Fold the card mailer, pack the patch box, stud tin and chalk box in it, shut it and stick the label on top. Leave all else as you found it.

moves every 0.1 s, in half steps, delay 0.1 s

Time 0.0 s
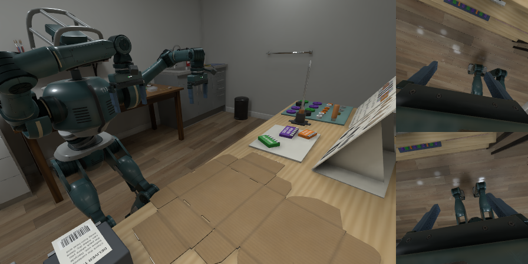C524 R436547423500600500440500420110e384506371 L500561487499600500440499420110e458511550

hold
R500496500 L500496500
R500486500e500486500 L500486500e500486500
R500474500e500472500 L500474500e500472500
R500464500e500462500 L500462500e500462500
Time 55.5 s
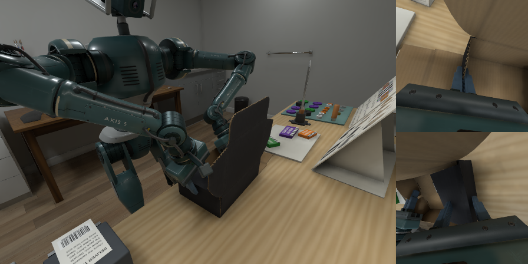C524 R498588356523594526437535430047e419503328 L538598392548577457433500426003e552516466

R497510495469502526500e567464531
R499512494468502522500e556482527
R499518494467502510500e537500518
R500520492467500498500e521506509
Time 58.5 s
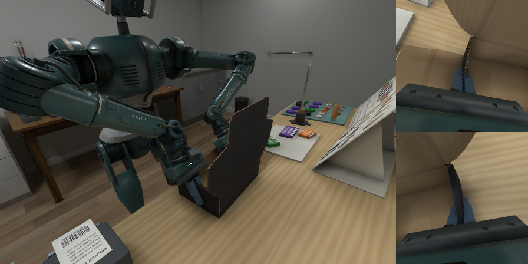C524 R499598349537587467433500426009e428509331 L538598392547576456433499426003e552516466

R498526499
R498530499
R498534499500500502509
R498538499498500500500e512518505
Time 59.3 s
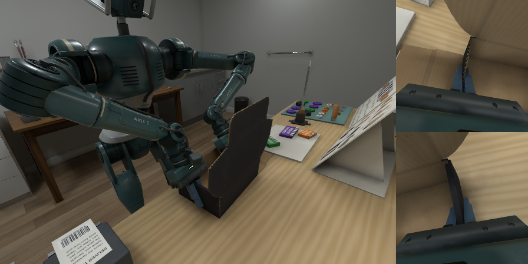C524 R499601350535588468433500426010e429510332 L538598392548577457433500426003e552516466

hold
R499534494495500495510
R499534494495500495507
hold
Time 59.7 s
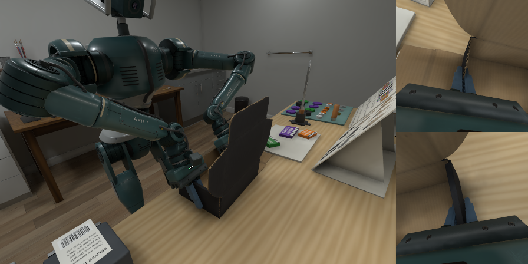C524 R499601350536588469433501426019e429510332 L538598392548577457433500426003e552516466

hold
L501500498500500500540
L501500498500500500540
L501500498500500500539
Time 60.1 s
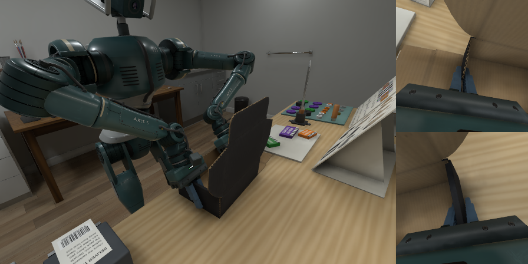C524 R499601350536588469433501426017e429510332 L538597392548577457433500425011e552516466

hold
hold
hold
hold
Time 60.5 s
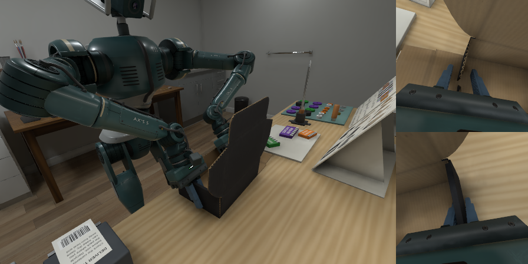C524 R499601350536588469433501426017e429510332 L538597392548576457433500425045e552516466

hold
R499532494
R499518494
R499506494495502495483 L500500500
R499504496 L484482512
R499504496495500495500 L469462526
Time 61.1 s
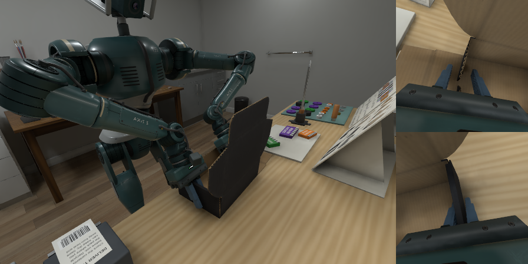C524 R499600349535588468433500426016e429510331 L538597392548577457433500425045e552516466

L470442528e505464513
L481432525500500500460
L499436531500500508460
L515452544498502517460
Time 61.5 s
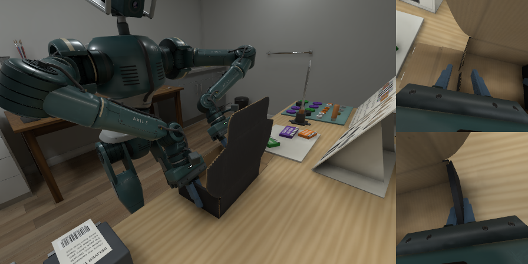C524 R499600349536587467433500426009e428510331 L532586397548576456433499426042e553510470

L534476562497504530500
L546498577495506540500e492480669
L550506587494506545500e471496676
L548508587494506543500e454514664
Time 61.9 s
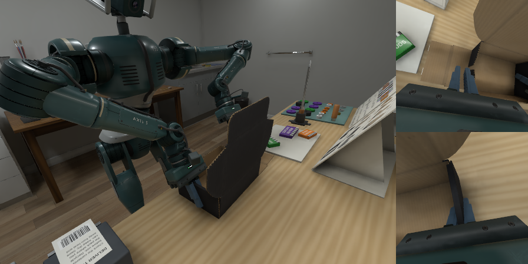C524 R499600349536587467433500426009e429510331 L538579410530584454433484428006e554504497

L545520584492504535500e446528635
L543532582494504526500e449528603
L539544583497506521500
L535548578498504517500
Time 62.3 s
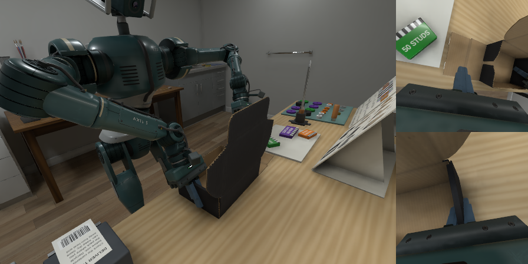C524 R499600349536587467433500426009e428510331 L548583428506586449437463431000e543508527

L522532548
L508512515500502502500
hold
hold
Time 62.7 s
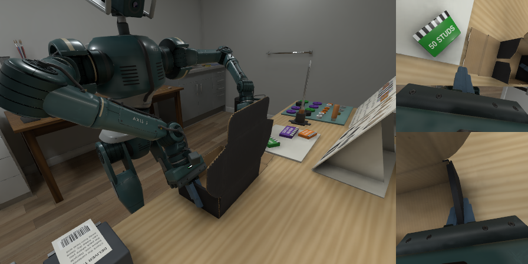C524 R499600349536587467433500426009e428510331 L553589439499585447439458433000e538510534

R500506498504500491500 L499508496
R500506498511500485500 L501514494
R500506498516500482500 L500518492500502500500
R500506498514498482500 L497518488
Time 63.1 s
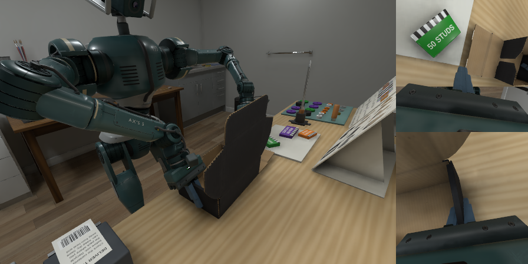C524 R498600349540587471433507426009e425511330 L553591438499585448439458433000e539510533

R501506498507498488500 L484520477
L471520464
L468502461501502504500
L470480462502504510520
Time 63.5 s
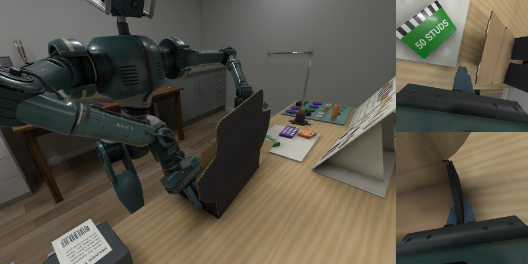C524 R498600349546586478434517427009e420512328 L550595433498585447438458433000e543511527

R502506500490500502500 L479470464503506514500
R502506501484500510500 L488470466504508516500
R502506501481500513500 L492472467505508519500
R503506503480496511500e543496516 L494474466507510519530
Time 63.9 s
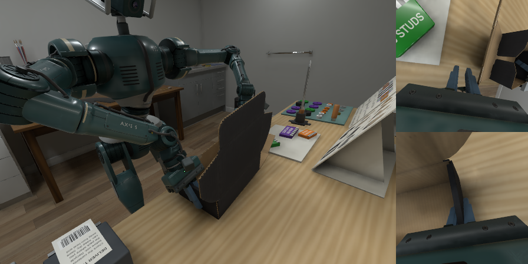C524 R498600349542587474432510427009e423511329 L545590426488586450440454435020e546509521

R503506503485494508500 L495478464506510515500
L497486462503508514540
L496490460503506514537
L496492458503506514500
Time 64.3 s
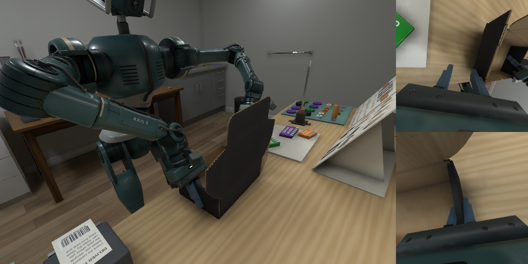C524 R499600349536587467432500426009e429510331 L544585419475585454441449437047e550508512

L493496454503506512500
L489500455500506510500
L483500457500504508500
L479502458500504508500
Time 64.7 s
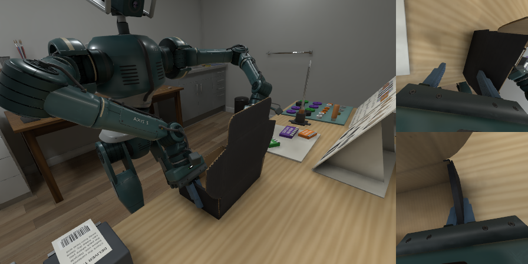C524 R499600349535588467432500427009e429510331 L542584409465583457443445439075e553509502

L473504457
L467504459
R500506500 L463502460500498500497
L463504460500500500491
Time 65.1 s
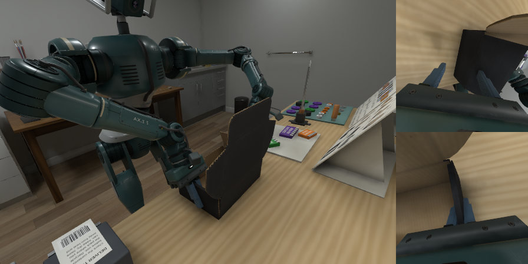C524 R499600349535588467432500427009e429510331 L537584401461582458444443440074e554511494

L469504464500500498500
L475506473501500498491
L481506480507500494500
L488510486514500488500e500474459
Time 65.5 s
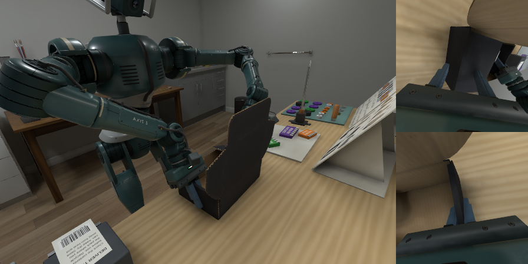C524 R498600349536587467432500426009e428510331 L530585394461582458444443440056e555511487

Re502506500 L494512493520500481500e497462447
L500512498527498475492e493460438
L504512501530498472500e488458435
L504510499528500472493e483458430
